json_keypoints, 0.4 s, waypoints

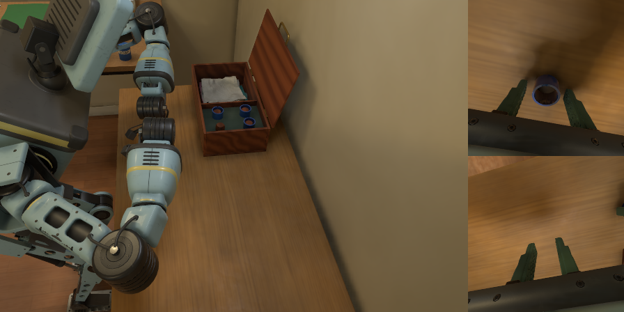R 391 -187 140, 0 0 -100, 1 100 0, 32. L 399 39 23, 13 0 -99, 2 100 0, 60. Base. Camera 407 -810 959, 18 64 -74, 98 -19 7
{"right": {"points": [391.4, -186.5, 259.8, 390.6, -212.6, 139.8, 391.3, -160.9, 139.7]}, "left": {"points": [383.0, 38.8, 142.3, 399.7, 78.7, 23.4, 397.9, -1.7, 23.3]}, "base": [0.0, 0.0, 0.000]}

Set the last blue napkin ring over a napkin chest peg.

{"right": {"points": [391.5, -186.4, 259.8, 390.7, -212.6, 139.9, 391.4, -160.8, 139.7]}, "left": {"points": [383.1, 39.5, 142.1, 399.5, 75.6, 23.2, 398.4, 3.2, 23.1]}, "base": [0.0, -0.2, 0.000]}
